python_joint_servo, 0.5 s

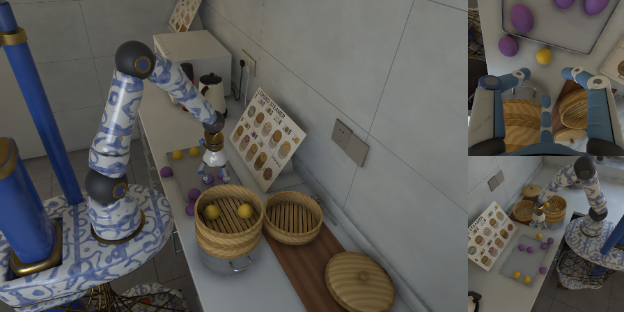R joints -35 22 -19 125 11 33 24, 423 111 147, 5 -1 -100, 96 -26 5, 58, tips 0 -37 146, 32 18 147, -32 19 147. Torso joints 581. Base. Camera 121 -741 968, 31 72 -62, 93 -37 3
arm.servo_j([-0.607, 0.379, -0.335, 2.174, 0.184, 0.569, 0.410])
arm.gripper.move(0.058)
arm.move_thumb(0.000, -0.037, 0.146)
arm.move_index(0.032, 0.018, 0.147)
arm.move_middle(-0.032, 0.019, 0.147)
torso.move(0.581)
base.move(0.000, 0.000, 0.000)

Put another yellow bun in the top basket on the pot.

arm.servo_j([-0.488, 0.625, -0.225, 2.145, 0.332, 0.405, 0.345])
arm.gripper.move(0.057)
arm.move_index(0.032, 0.019, 0.147)
arm.move_middle(-0.032, 0.018, 0.147)
